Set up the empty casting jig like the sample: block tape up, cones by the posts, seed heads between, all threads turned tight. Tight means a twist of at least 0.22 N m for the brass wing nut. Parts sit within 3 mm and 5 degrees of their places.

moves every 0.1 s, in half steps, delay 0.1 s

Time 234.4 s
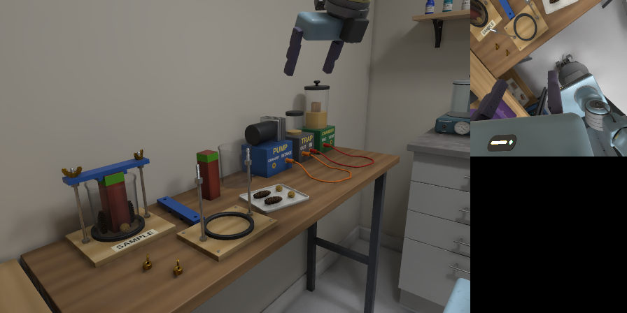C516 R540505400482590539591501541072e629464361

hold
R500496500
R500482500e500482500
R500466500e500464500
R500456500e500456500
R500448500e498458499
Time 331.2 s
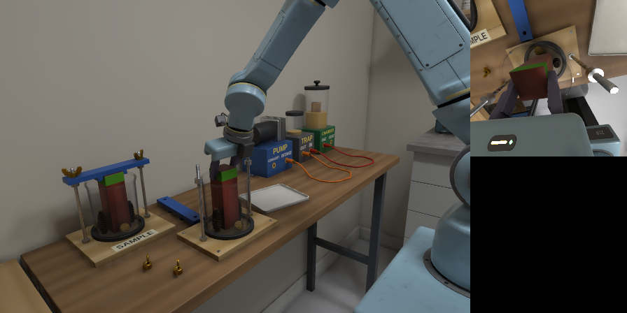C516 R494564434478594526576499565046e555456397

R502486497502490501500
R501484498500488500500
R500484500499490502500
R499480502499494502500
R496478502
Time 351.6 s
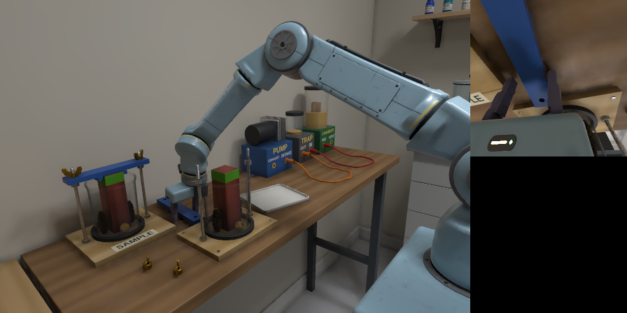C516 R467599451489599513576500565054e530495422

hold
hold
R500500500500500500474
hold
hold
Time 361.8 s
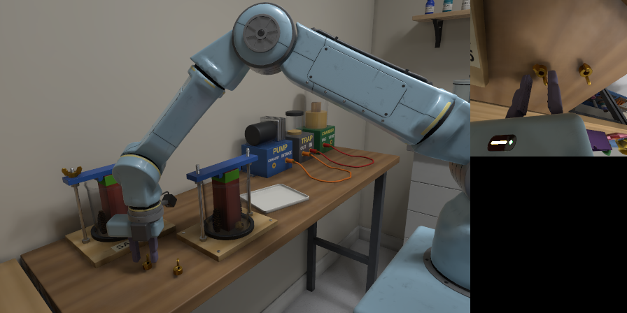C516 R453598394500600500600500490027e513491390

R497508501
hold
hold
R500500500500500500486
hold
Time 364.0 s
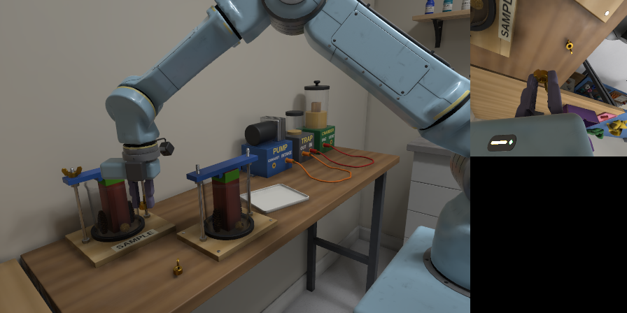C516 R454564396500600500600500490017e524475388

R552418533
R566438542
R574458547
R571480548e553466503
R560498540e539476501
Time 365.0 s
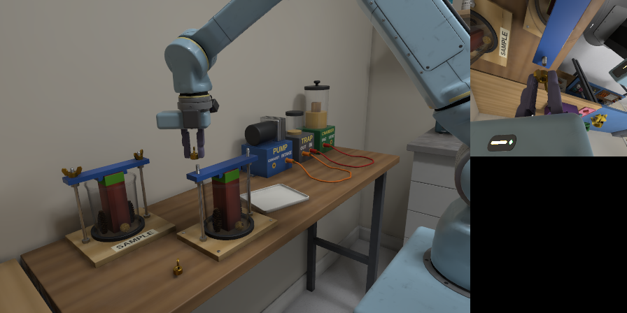C516 R479546412500600500600500490017e548457390

hold
R500500500
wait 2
R502508504
R505518508
R503516507
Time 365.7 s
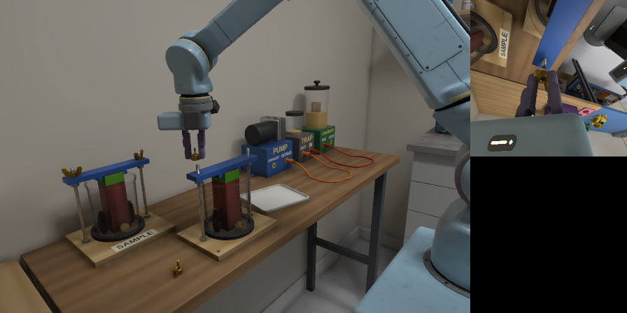C516 R479548412500600500600500490017e548457391

R501510503
R500508500
R500510500
R500512500
R500510500
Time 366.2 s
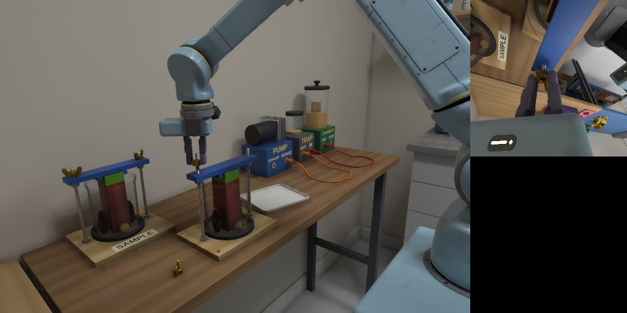C516 R479551413500600500599500490017e547458392

R500508500
hold
hold
R500508500
R500514500
R500514500
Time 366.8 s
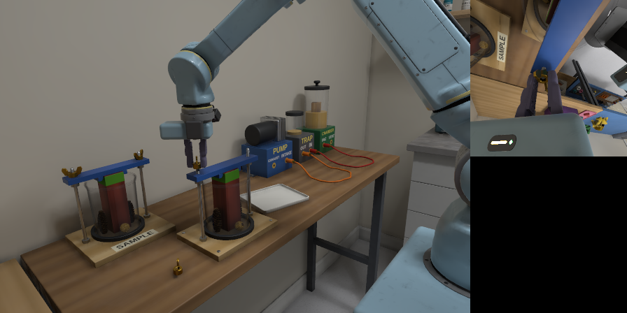C516 R480553413500600500600500490017e546459392

R500510500
R500508500500500500504
hold
hold
hold
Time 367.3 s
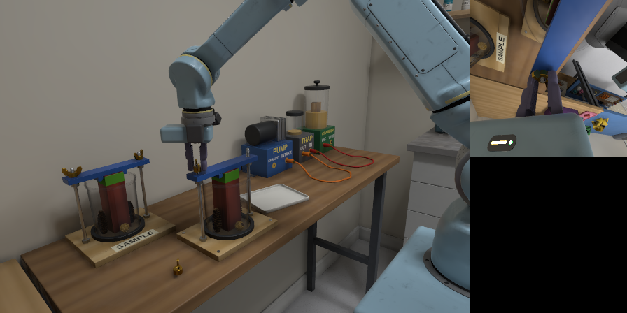C516 R480554413500600500600500490017e545459393

hold
R500508500500500500533
hold
hold
hold
hold
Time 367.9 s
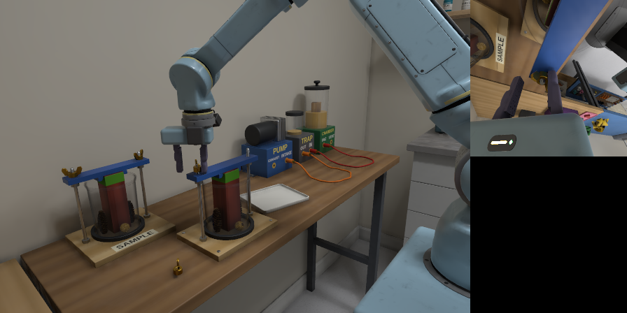C516 R480555413500600500599500490049e545459393

hold
R500494496
R506484487
R498482480
R480488475
R466498483
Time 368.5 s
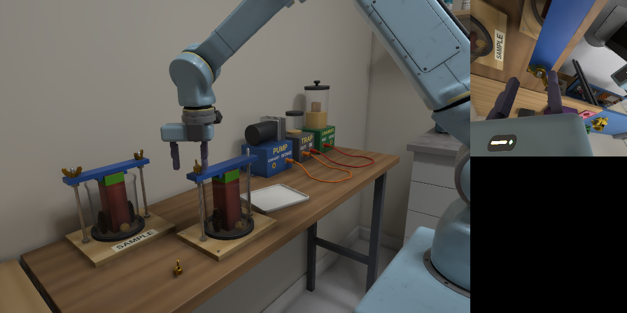C516 R480552410500600500599500490050e546458391

R461502499
R463500517
R474500533
R495500542
R514502542
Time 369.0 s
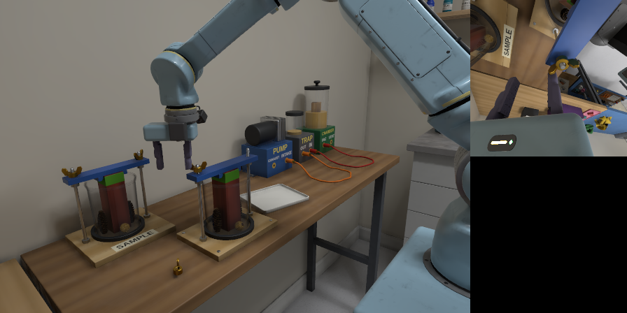C516 R471552412500600500600500490050e541462393

R528502530
R540500511
R541498491
R533500474
R517500459
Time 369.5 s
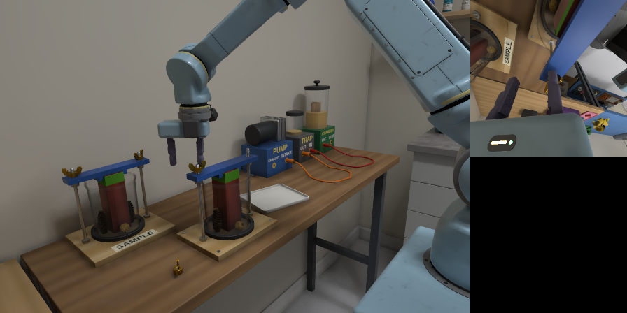C516 R477552418499600500599501490050e546460394

R496500455
R479500463
R465502477
R458502499
R462500518
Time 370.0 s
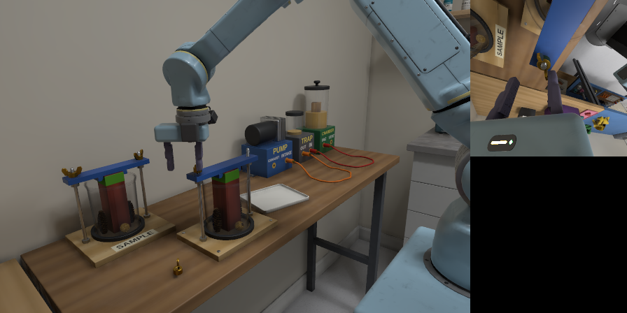C516 R477552408500600500600500490050e544459391

R475500532
R495500542
R513500539
R530500531
R540500511
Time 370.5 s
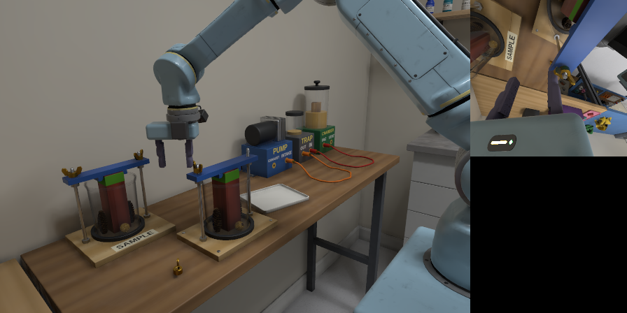C516 R472553416500600500600500490050e541463395

R541500491
R533500474
R517502459
R496502457
R476500463
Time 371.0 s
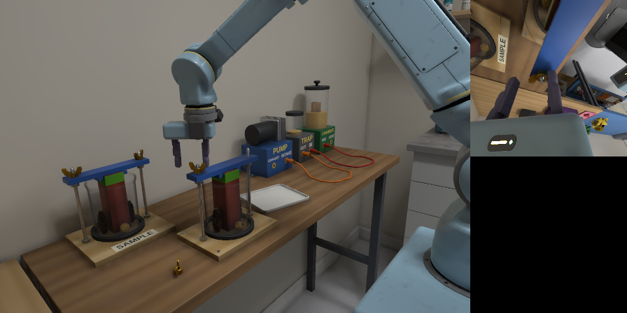C516 R481553413499600500599500490050e547458393

R464500479
R460502500
R462500518
R474500533
R495502542
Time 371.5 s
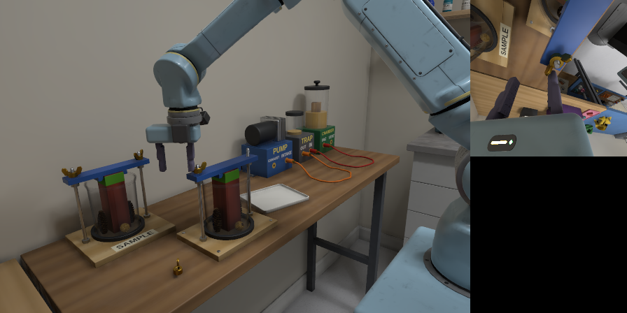C516 R472553410500600500600500490050e541462392

R515500540
R529500528
R542500513
R541500491
R535500475
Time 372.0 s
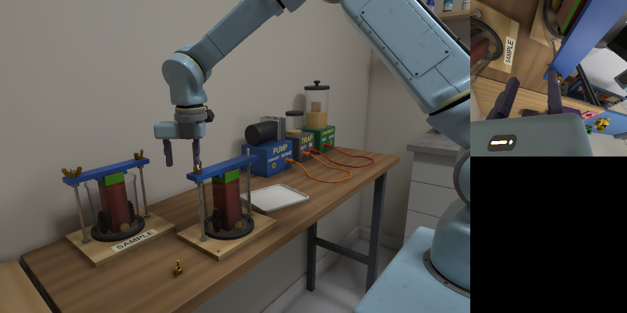C516 R476553418499600500600501490050e544461396

R515500458
R496502455
R478500464
R462500478
R459500497
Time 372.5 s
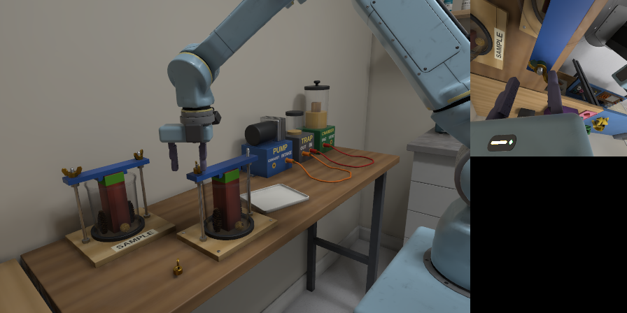C516 R479553409500600500599500490050e546459392

R463502517
R474502533
R494500543
R515500540
R531500529e517488504
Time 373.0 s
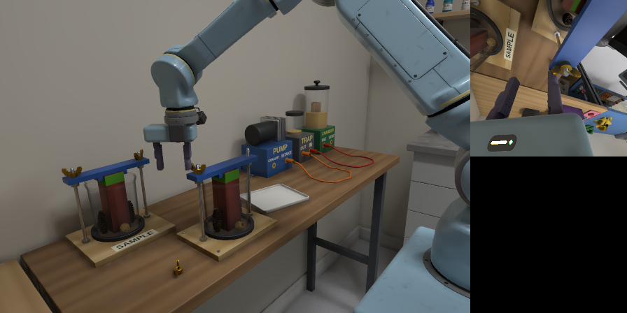C516 R471553413500600500600500490050e541463395

R540500511
R541500488
R533500474
R515500458
R495500456
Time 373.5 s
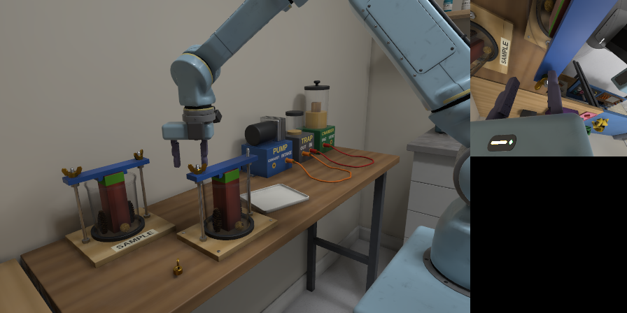C516 R480553416499600500599501490050e546459394

R477500462
R465500477
R452500490
R445502493
R454502497
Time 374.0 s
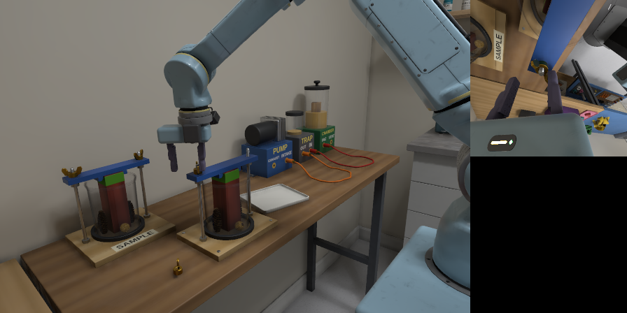C516 R478553410502600500599498489050e543460391

R457502496
hold
hold
R459502505
R463502514
R464502527
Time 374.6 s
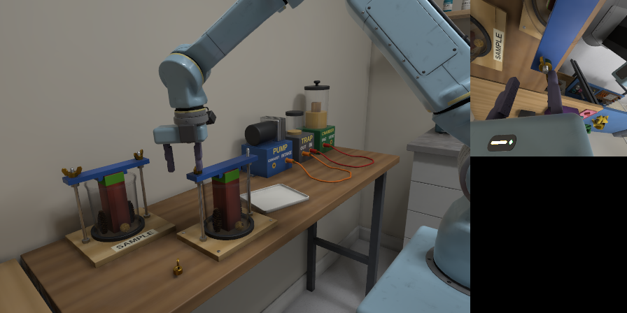C516 R478553410504600500599496490050e542461392

R467502536
R467502543
R467502548
R491506506498500499500 B500500500
hold
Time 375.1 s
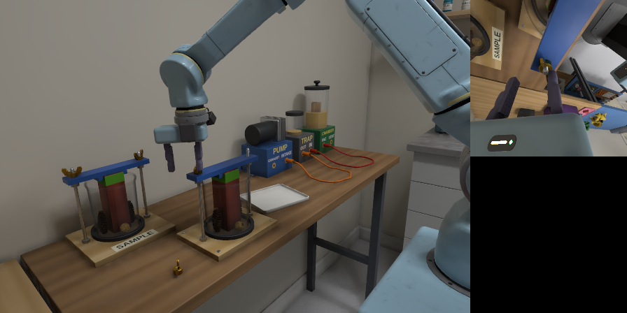C516 R478553410504600497599496490050e542462394

hold
hold
hold
R494508501
R496508495
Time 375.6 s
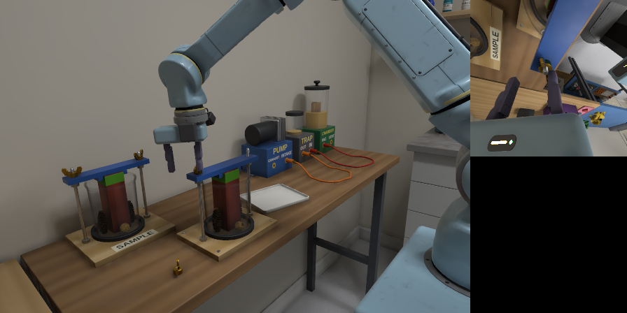C516 R478553410505600496599494490050e542461393

R497508493502500501500
hold
R497508493
hold
R494508494
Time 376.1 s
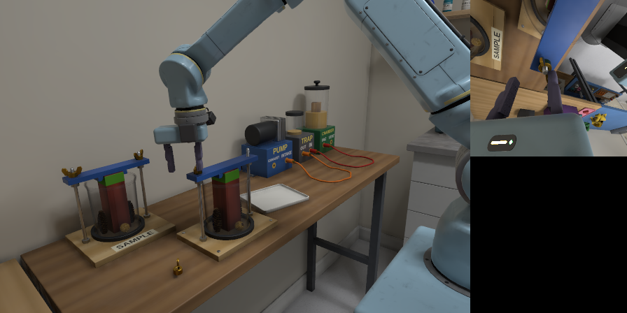C516 R478553410504600498599495490050e543461393

R487508494
R480508494
R474508495
R470508495
hold
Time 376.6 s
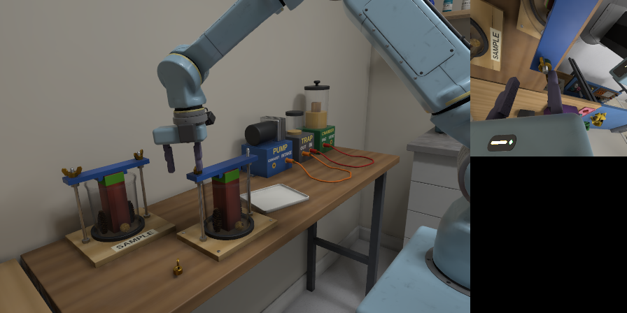C516 R478553410506600497599494490050e542462393

R470508495
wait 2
R485502502
R495492504
R495472497501496506500
R488456482501490506486
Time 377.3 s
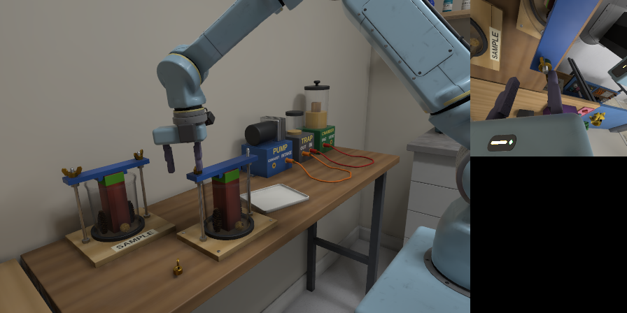C516 R478553410506600497599493491050e543461393

R469484456500476507500
R455532440501460506500
R446564451502448504500
R444572469503442507500
R459584479503446507500
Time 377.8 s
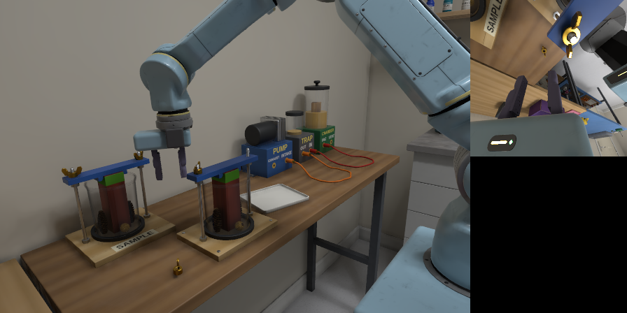C516 R469555400502600499598498519036e538463391

R479594477502458504500
R504596479501476503500
R522592484501490503500
R526576488502496501500
R521560490500498500500
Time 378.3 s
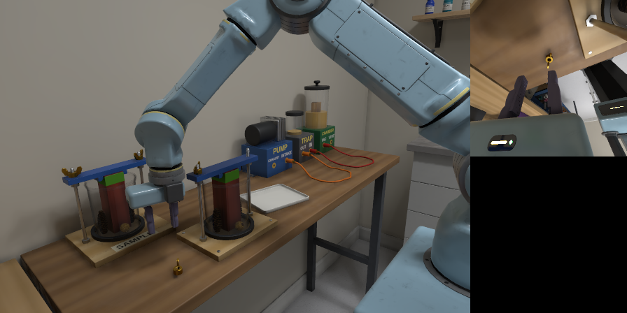C516 R466580394499600501587500550036e527474394

R512538493
R507518497
R504508498
R503504499
R500502500
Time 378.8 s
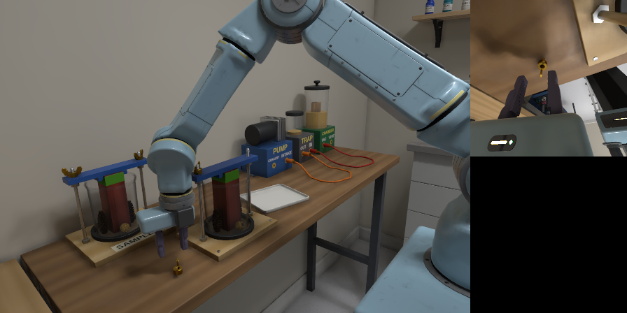C516 R469589392499600501586500550036e524478394

hold
hold
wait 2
R496520500500500500491
R492540497
R492548497
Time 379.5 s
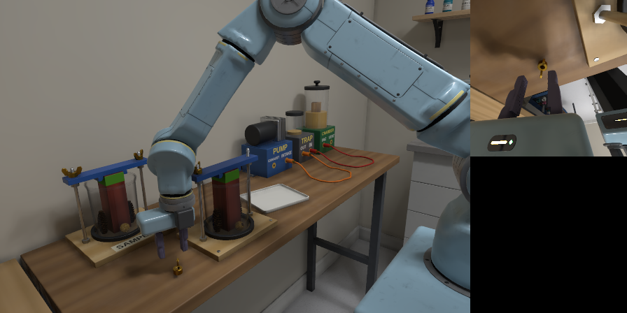C516 R469591392499600501586500550035e523479394

R497540498
R497528498
R494516498
R497508498
hold
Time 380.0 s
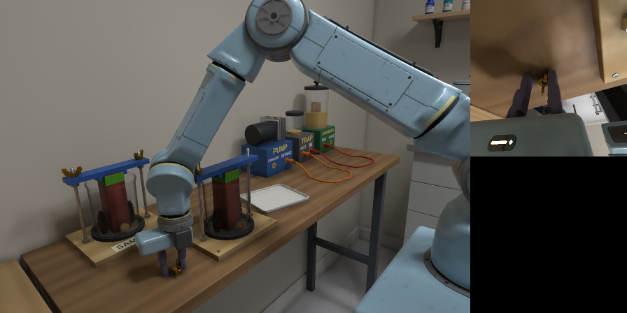C516 R467600392499600501586500550027e518485394

hold
R500500500500500500486
hold
hold
hold
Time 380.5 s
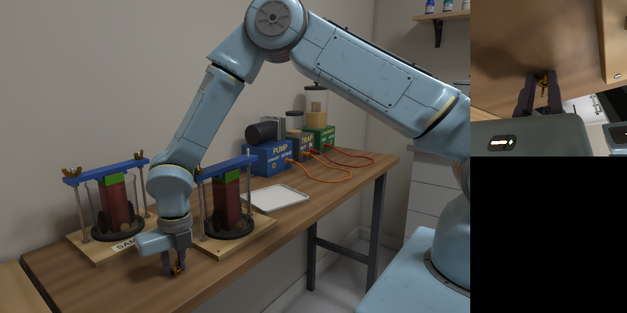C516 R467601391499600501586500550017e518486394

R500500500500500500493
hold
hold
hold
R500500500500500500510
R500500500500500500508
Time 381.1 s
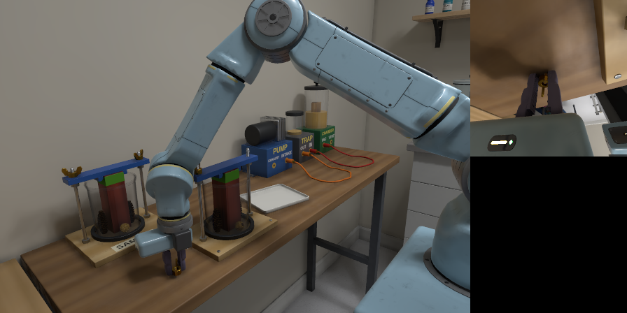C516 R467601391499600501586500550017e518486394

hold
hold
R503500499
R507498497498500499500
R506496494
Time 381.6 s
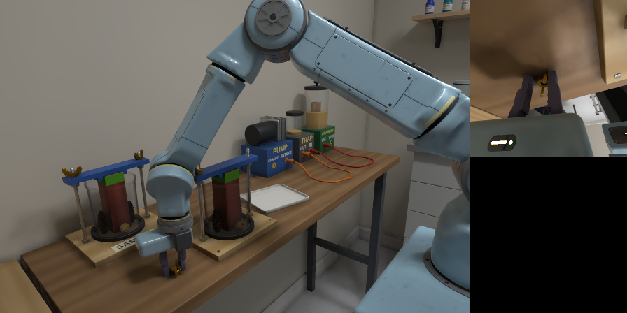C516 R468601391499600501586500551025e518485394

R503496492498500499500
R501498491
hold
hold
R500500500500500500488
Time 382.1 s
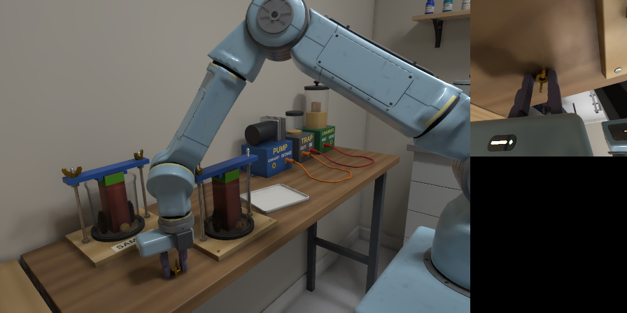C516 R468600390500600500586500550025e519485394

hold
hold
hold
hold
R500500500500500500493
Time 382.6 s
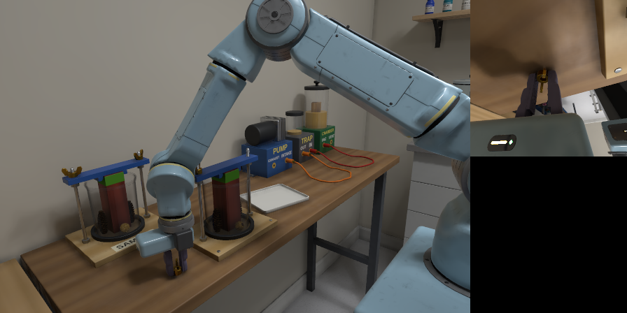C516 R468600390500600500586500550017e519485394

R500500500500500500504
hold
hold
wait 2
R502476501
R502448501e524464492
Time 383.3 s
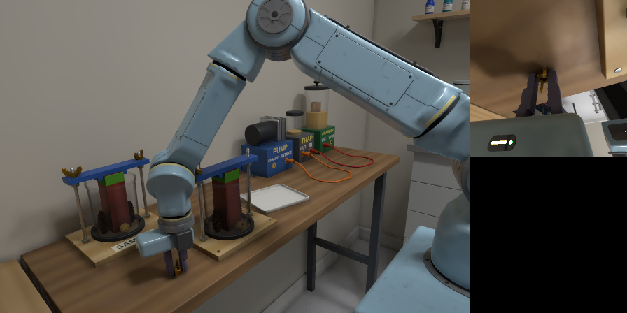C516 R468600390500600500586500550017e519485394

R504422505500502500500
R507406507500504500500
R513400513500506500500
R518398516500510500500
R532404525498518499500
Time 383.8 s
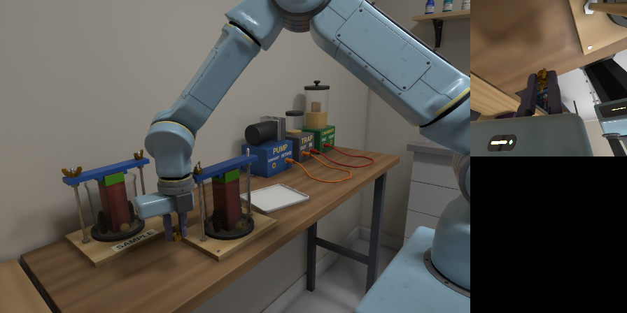C516 R470579392499600500588501548017e530471393

R549416534498526499500
R565432544501534498500
R572446551501540498500
R575454560500540500500
R573460571498540499500
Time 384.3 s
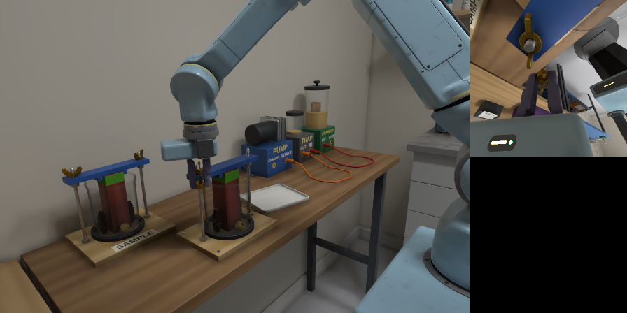C516 R484557402499600500597500523017e549457391

R565468580498538499500
R555474588500534500500
R548480592501528498500
R539486594501524498500
R533492585500522500500
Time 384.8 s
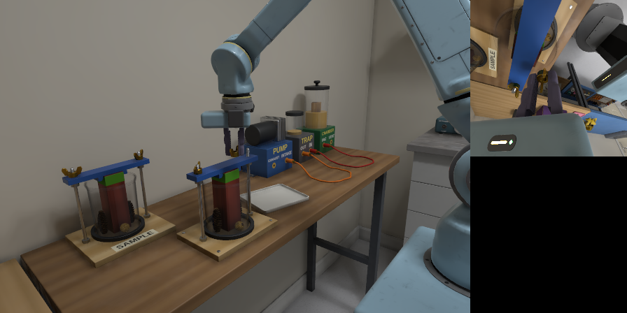C516 R501548424500600500599500489017e562452394

R527492569500518500500
R517494544500510500500
R508498524500506500500
R504500512
hold
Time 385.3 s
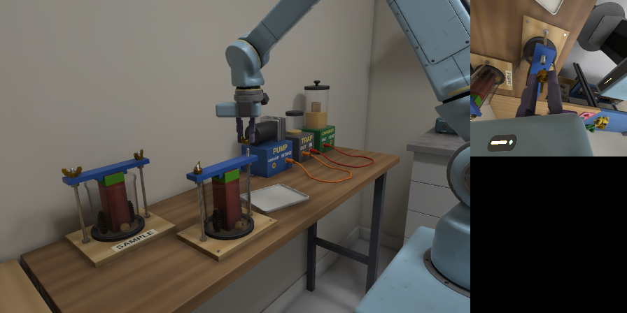C516 R507547440500600499597500475017e564453400

R499498502
hold
R500500500
hold
hold
R502508504
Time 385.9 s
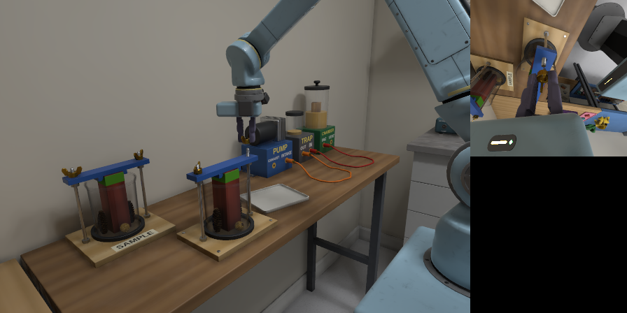C516 R507546441500600500597500475017e564453400

R503516507503500499500
R503514507
R501508503
R500508500
R500510500e492502497
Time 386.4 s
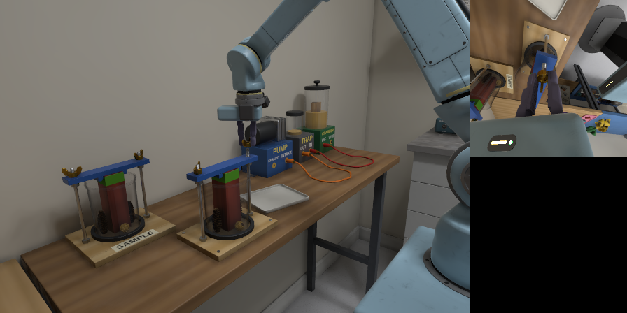C516 R508549442500600501597500475017e563454401

R500510500
R500510500
hold
hold
hold
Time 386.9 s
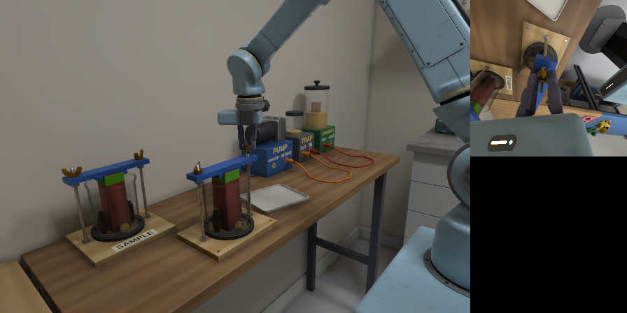C516 R508552442500600501597500475017e562455401

R500508500
R500516500
R500516500
R500510500
hold
